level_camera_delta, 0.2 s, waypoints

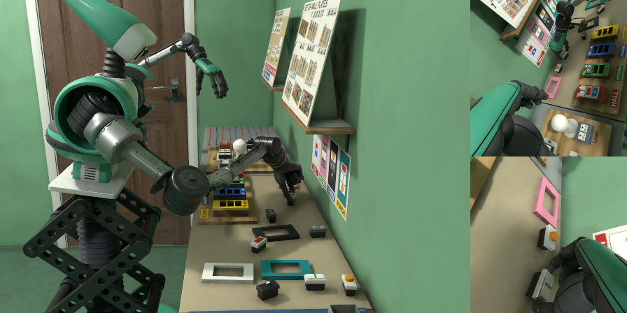R 180 515 1282, 32 94 -11, 34 -1 94, 25, tips 15 18 124, 15 72 125, 7 43 69, -10 40 62, -21 40 56. L -102 244 1636, 2 100 1, -73 1 68, 96, tips 15 12 123, 21 -106 124, 4 -106 125, -13 -107 122, -28 -104 102. Base. Camera 546, 0 29 96, 100 0 0

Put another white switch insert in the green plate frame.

R500494500500500500485t501512498i501488498m500500497r500500497l500500498 L500500500 B500500500
